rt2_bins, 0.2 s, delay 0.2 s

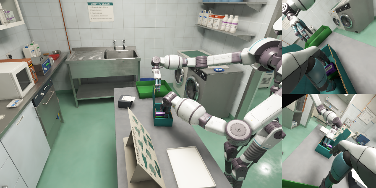R 782 -299 146, -1 15 -99, -5 99 15, 119, tips 22 -14 152, 30 129 154, 6 130 155. L 723 -24 40, 13 0 -99, -13 99 -1, 72, tips 21 -12 153, 30 -104 155, 6 -104 154. Base. Camera 823 1061 843, 7 -87 -50, -100 -9 1

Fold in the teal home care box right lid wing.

0 128 128 128 128 128 128 0 128 128 128 128 128 128 128 128 128 126 128 122 129 120 123 83 128 129 128 128 127 128 128 127 128 128 128 128
